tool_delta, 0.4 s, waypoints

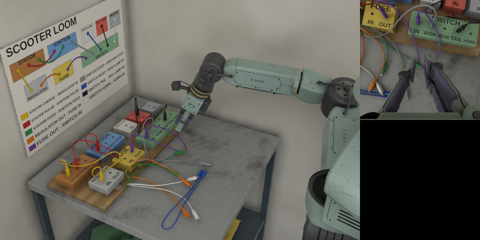R -4 775 1137, -38 91 17, 32 -4 95, 17. Base. Camera 892, -1 56 83, 100 1 0

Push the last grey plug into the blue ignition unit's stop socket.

R419459515507452486500 B500500500
